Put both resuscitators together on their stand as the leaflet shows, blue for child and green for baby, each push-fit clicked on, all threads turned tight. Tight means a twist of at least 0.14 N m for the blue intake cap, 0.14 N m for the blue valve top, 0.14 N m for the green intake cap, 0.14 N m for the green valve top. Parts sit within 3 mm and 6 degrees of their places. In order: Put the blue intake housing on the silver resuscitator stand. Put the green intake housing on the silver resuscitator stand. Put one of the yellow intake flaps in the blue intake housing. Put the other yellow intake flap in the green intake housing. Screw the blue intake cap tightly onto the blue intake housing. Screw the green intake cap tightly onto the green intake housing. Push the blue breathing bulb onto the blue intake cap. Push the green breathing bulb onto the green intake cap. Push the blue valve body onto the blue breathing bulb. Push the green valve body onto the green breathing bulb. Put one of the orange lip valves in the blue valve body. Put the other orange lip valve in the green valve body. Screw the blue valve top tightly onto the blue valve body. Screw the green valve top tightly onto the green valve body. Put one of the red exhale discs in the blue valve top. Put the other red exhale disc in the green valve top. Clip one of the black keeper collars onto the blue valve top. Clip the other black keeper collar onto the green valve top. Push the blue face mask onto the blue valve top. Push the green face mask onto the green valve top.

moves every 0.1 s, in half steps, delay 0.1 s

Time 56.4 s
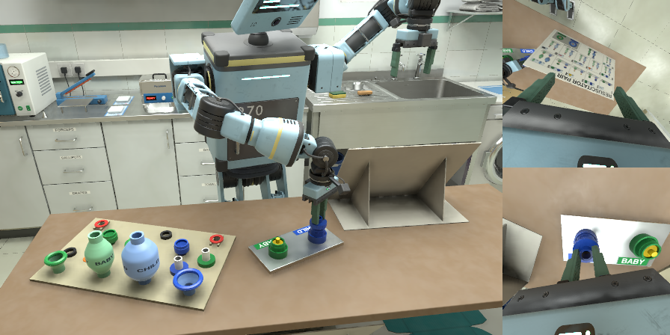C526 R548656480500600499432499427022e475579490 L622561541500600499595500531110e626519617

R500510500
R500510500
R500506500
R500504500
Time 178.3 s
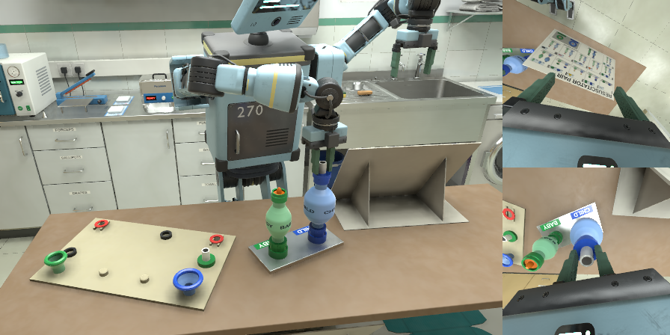C526 R548615481501600500583500556032e472553492 L622562541500600499595500531110e626519617

R500502500500384500500e498514496
R500502500500384500500
R500500500500386500500
R501502502500386500500e500512496
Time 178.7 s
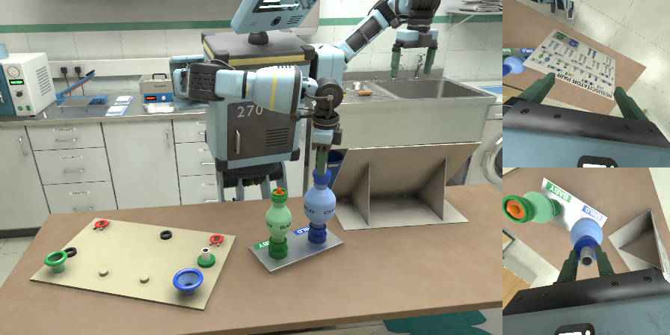C526 R548615481500600500511500599032e471557491 L622562541500600499595500531110e626519617

R500502500500386500500
R500500500499388498500e499508498
R500498500499386498500
R500500500499386498500
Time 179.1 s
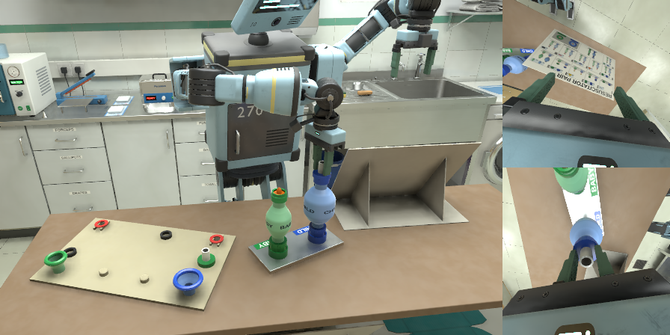C526 R548614481501600500433501575032e471558491 L622562541500600499595500531110e626519617

R500506500500386500500e501512497
R501500497498386501500
R500498500498386501500
R501500502500390500500e499508498
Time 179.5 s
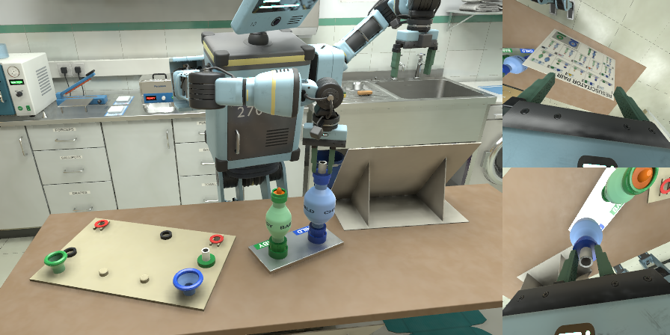C526 R548615481500600500400500499032e471561490 L622562541500600499595500531110e626519617

R500502500500424500500
R500502500500460500468
R500502500500484500500
hold
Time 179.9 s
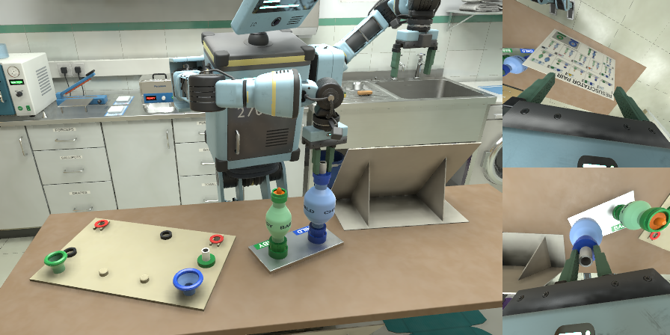C526 R548615481500600500408500462021e471562490 L622562541500600499595500531110e626519617

hold
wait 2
R500510500
R500516500500508500500
R500524500500548500500
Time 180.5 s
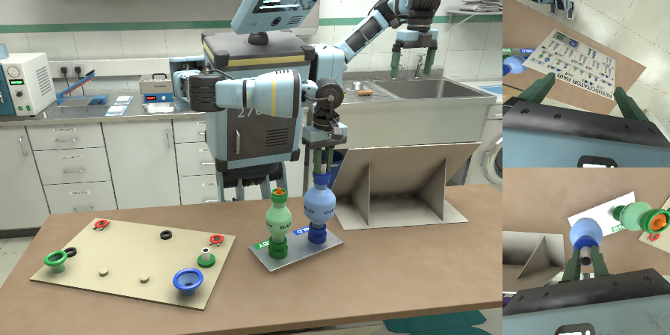C526 R548615481500600500407500464021e471562490 L622562541500600499595500531110e626519617

R500528500500592500500e497504499
R499534498502612499500e499504498
R499538498502616499500e498508496
R499540498503618501500e500510496
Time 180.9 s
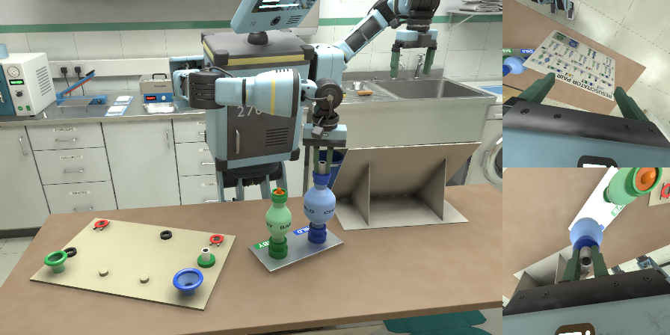C526 R548615481501600499407501537021e471560490 L622562542500600499595500531110e626519617

R500540500503618501500e501510497
R499540498503618501500e499510498
R499538498501618502500e499508498
R499538498501618502500e501508497
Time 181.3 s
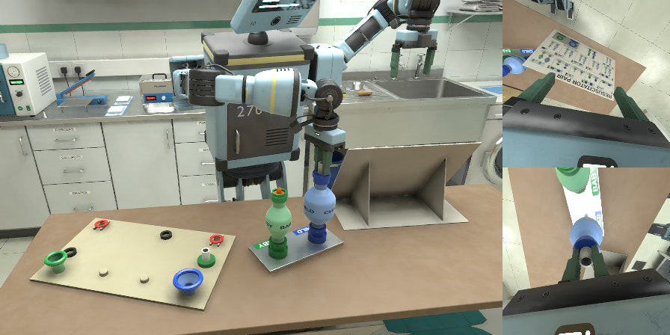C526 R548616481501600499468501595021e472558491 L622562542500600500595500531110e626519617

R499538498501618502500e501506497
R497538499503616501500e499504498
R497538499503616501500e500504500
R498538501503618501500e500504500
